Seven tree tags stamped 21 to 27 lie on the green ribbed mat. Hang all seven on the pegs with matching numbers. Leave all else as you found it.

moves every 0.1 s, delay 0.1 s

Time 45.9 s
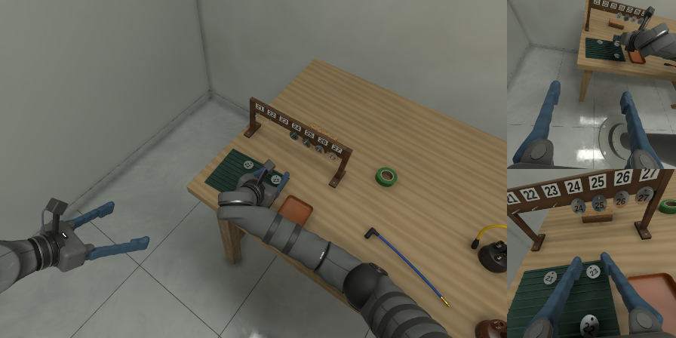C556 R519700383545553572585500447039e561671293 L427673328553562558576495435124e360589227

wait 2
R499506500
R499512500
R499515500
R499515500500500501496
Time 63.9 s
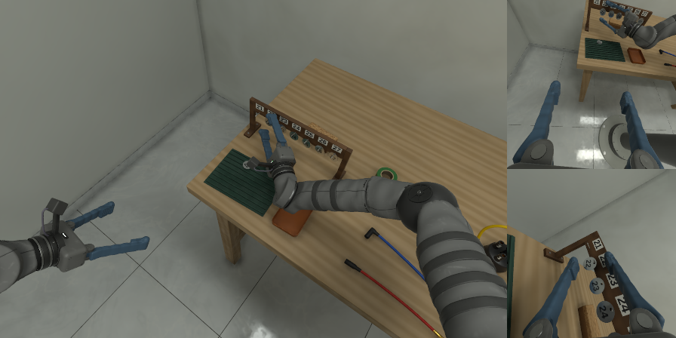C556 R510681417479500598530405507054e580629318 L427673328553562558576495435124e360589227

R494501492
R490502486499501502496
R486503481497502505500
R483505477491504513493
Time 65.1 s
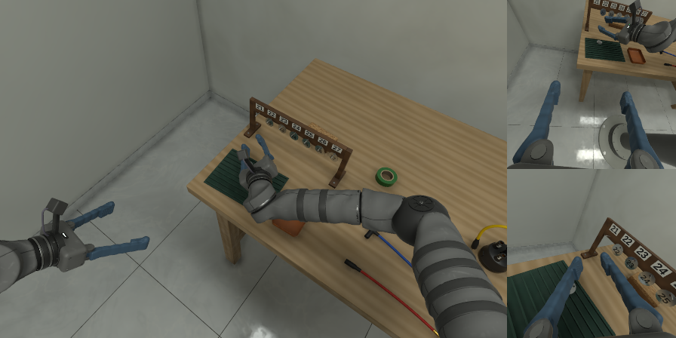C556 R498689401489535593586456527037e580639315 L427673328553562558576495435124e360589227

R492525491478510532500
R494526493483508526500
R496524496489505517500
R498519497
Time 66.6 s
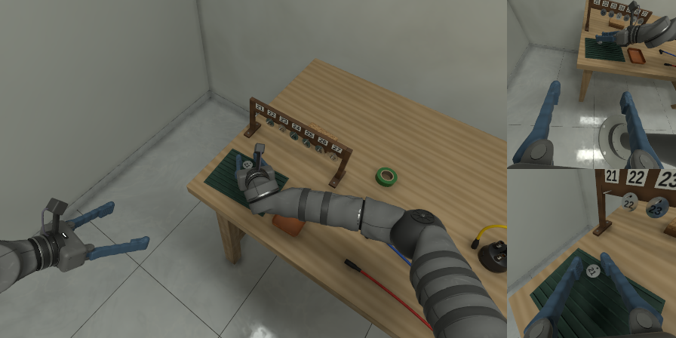C556 R495701398483553583598500520037e581645312 L427673328553562558576495435124e360589227

R501513499500504500500
R501512500500504499497
R500513500
R499512500500500500494
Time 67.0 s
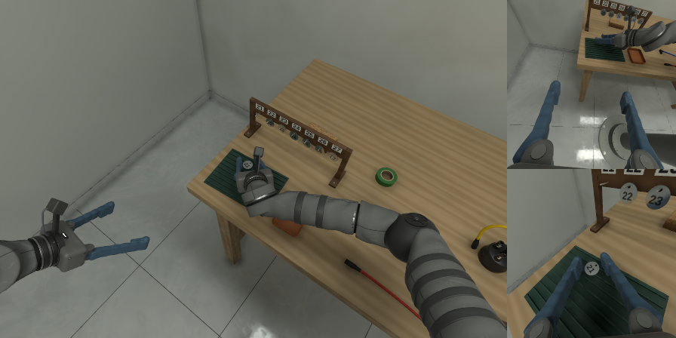C556 R496705398487553584599500516038e578648311 L427673328553562558576495435124e360589227

R500511499
R501509500500498500495
R501508499499497500500
R501508499499497500500
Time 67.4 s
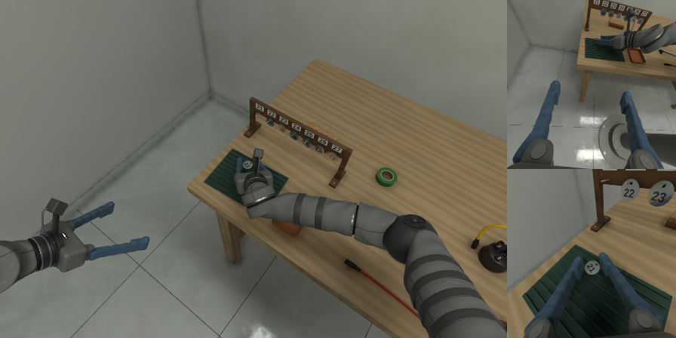C556 R495705398484552584598500518032e579648311 L427672328553562558576495435124e360589227

R501509499499498500496
R501509499499499499500
R501507499
R501504499
R501497499
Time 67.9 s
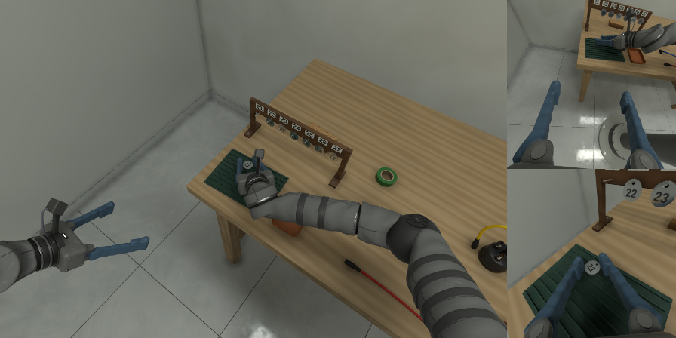C556 R495705398482552584598500521031e580648311 L427672328553562558576495435124e360589227

R501490499499500499500
R501480500502499496500e503487506
R500472503506497491500
R501469506513494481500
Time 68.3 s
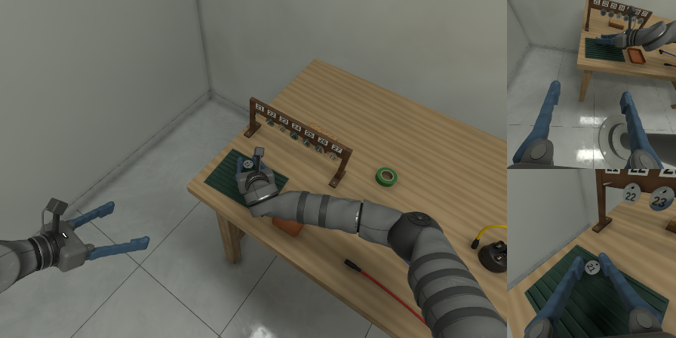C556 R495702398483552584598498521031e581644312 L427673328553562558576495435124e360589227

R501469508518491473500
R501469511522489467500
R501472513524488465500
R501474516524488465500
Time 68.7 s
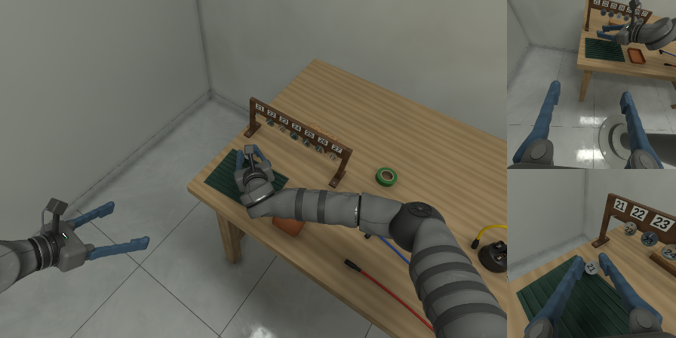C556 R496692401488539591589464527031e578639315 L427673328553562558576495435124e360589227

R502476518525488465500
R503479520525488465500
R504481521524488465500
R507485523523489466500
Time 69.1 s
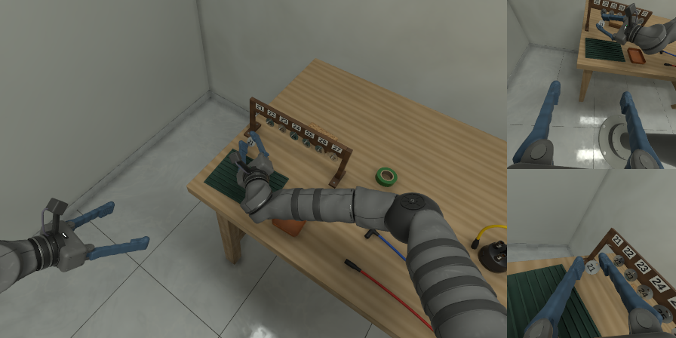C556 R496684406486517598563425522031e575634317 L427673328553562558576495435124e360589227

R509487525520490470500e492485505
R510492523515493478500e493488504
R510495520509496486500
R508498512504498493500
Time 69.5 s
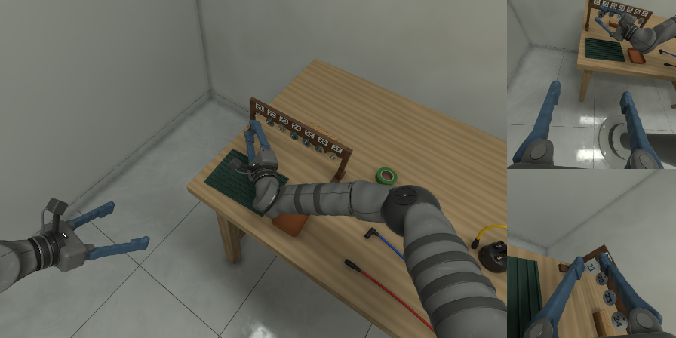C556 R499680414478501598534406508031e572630318 L427673328553562558576495435124e360589227

hold
R501500502
hold
hold
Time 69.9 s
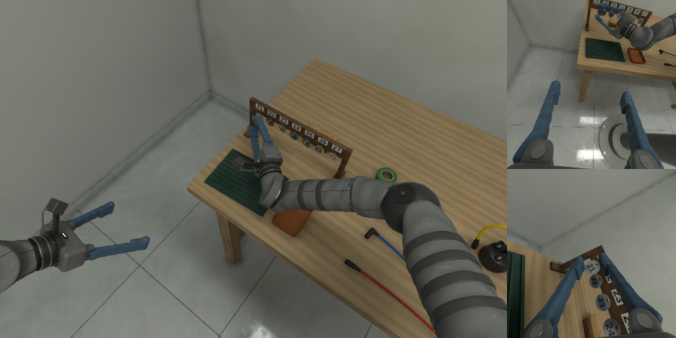C556 R501680417477499597530405506031e572630318 L427673328553562558576495435124e360589227

hold
hold
R500500500
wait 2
R498500502
R496501504
R493502507
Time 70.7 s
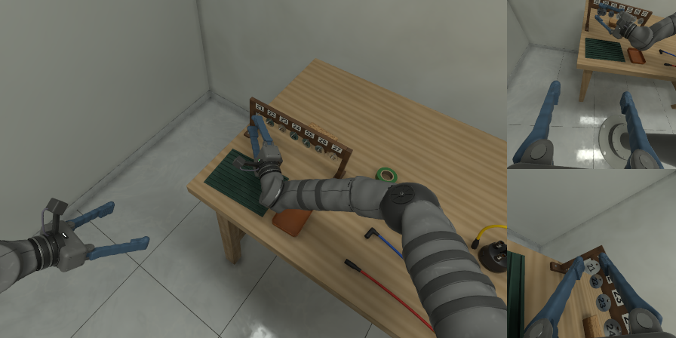C556 R500680417477500597530405507031e572630318 L427673328553562558576495435124e360589227

R492502508
R493502508
R495502508
R497502507
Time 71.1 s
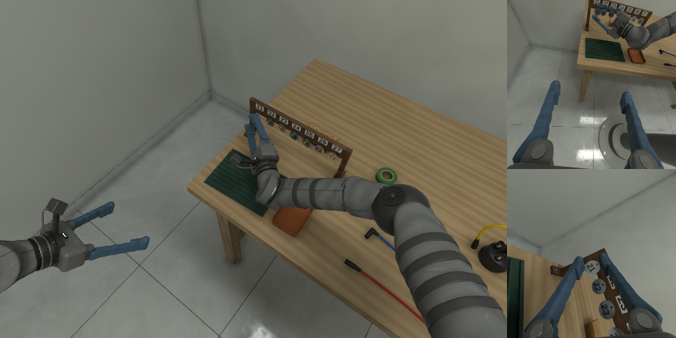C556 R498681420477499597530405506031e568631318 L427673328553562558576495435124e360589227

R500502506
R502501505
R503501505
R504501506
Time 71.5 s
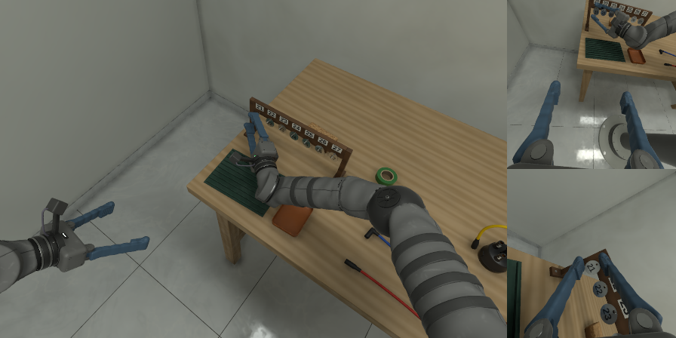C556 R498681422477500597530405506031e567632318 L427673328553562558576495435124e360589227

R505502507e501505499
R505502507e503507498
R505501506e504507498
hold
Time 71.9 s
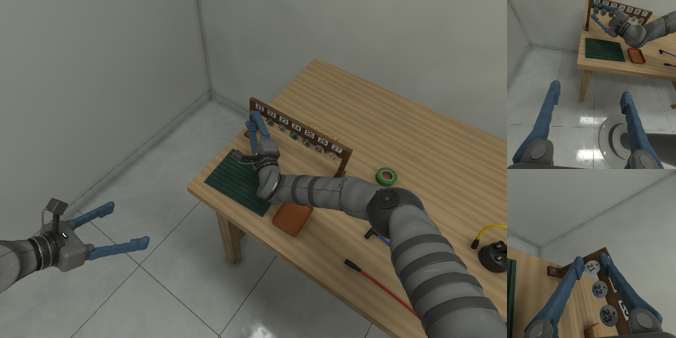C556 R499682424478500597530405507031e567634317 L427673328553562558576495435124e360589227

hold
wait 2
R500501500500500500510
R500501500500500500508
hold
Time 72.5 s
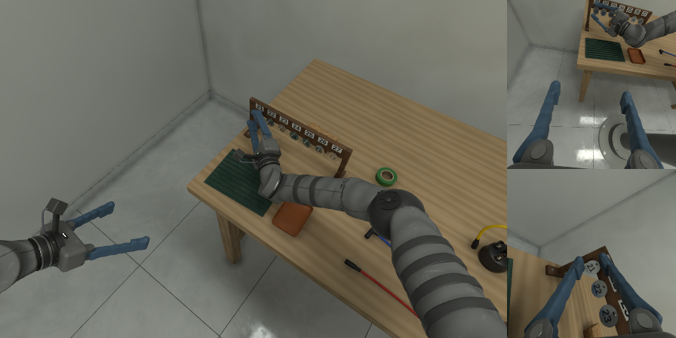C556 R500682424477500597530405507031e567634317 L427673328553562558576495435124e360589227

hold
hold
hold
R500500500500500500515
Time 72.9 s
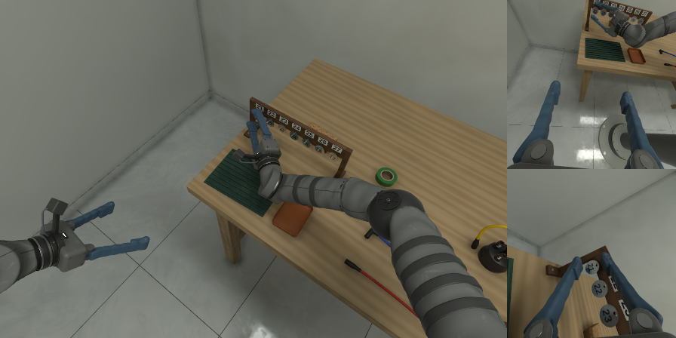C556 R500682424477500597530405507039e567634317 L427673328553562558576495435124e360589227

hold
hold
hold
hold
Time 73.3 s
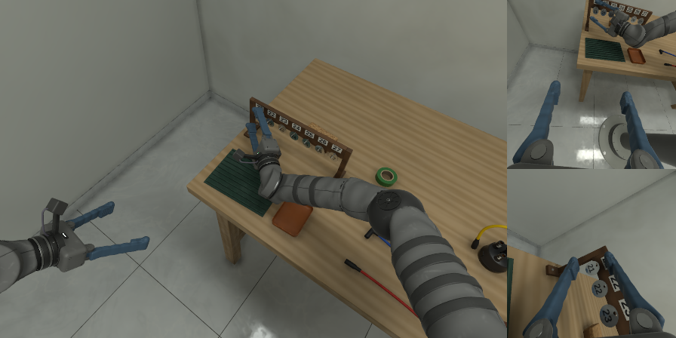C556 R500682424477500597530405507054e567634317 L427673328553562558576495435124e360589227

hold
hold
R499501498
R497501496
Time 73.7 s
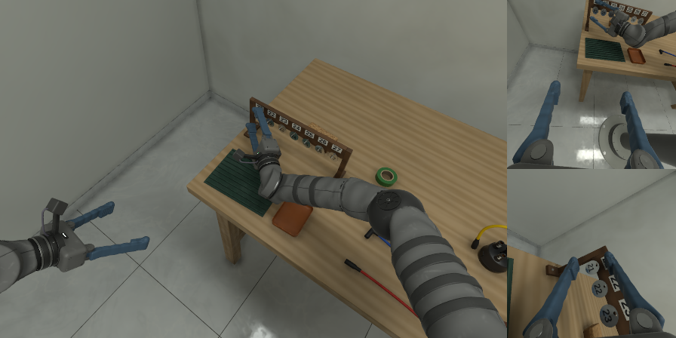C556 R500682424477500597530405506054e567634317 L427673328553562558576495435124e360589227

R494501492
R490500486499500501500
R485499480497501503500
R482498475491503508517
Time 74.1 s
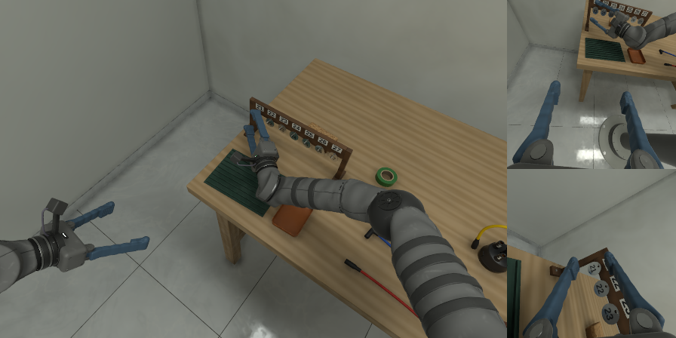C556 R497682420478501597531405508054e568634317 L427673328553562558576495435124e360589227

R479495472482505514500
R478492471475507520535
R478489470471508523500
R479487471471508522540
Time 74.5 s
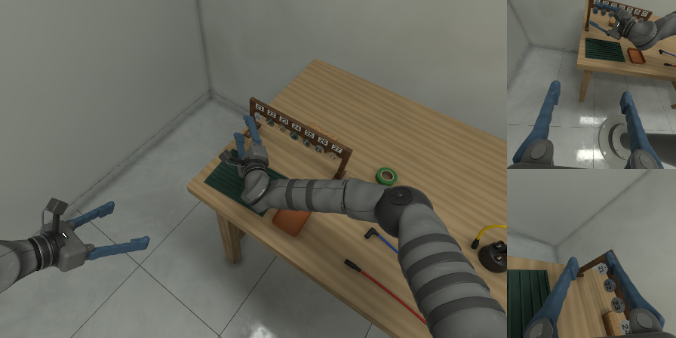C556 R490680411483520596550417526077e571631318 L427673328553562558576495435124e360589227

R480486473473508520529
R483485477479506516528e501485504
R486487482486504511500e499488503
R491490488
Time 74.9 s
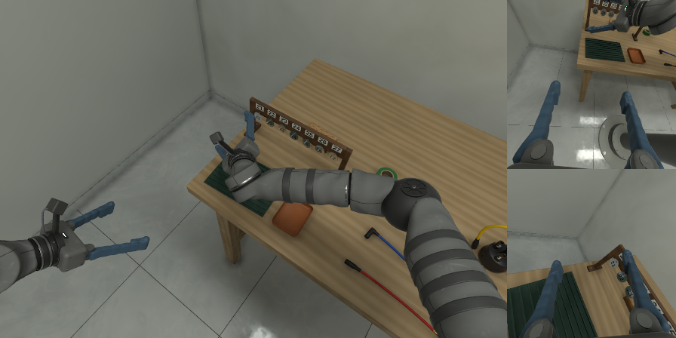C556 R485675403483541590567438541124e572626319 L427673328553562558576495435124e360589227

R495495493
R498497497499500501500
hold
hold
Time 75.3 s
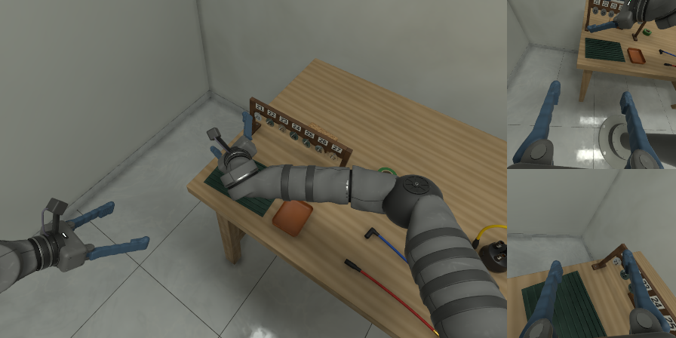C556 R483674401483543589568440542124e572625320 L427673328553562558576495435124e360589227

hold
hold
hold
hold
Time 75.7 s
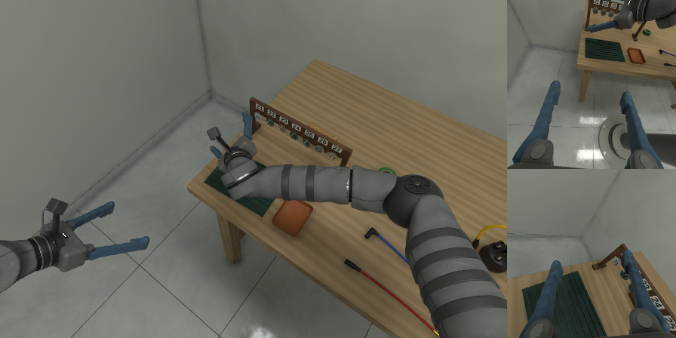C556 R483674401483543589568440542124e572625320 L427673328553562558576495435124e360589227

hold
hold
hold
hold
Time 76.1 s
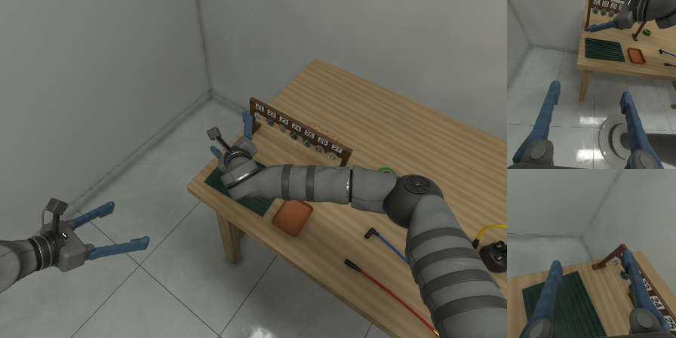C556 R483674401483543589568440542124e572625320 L427673328553562558576495435124e360589227

done
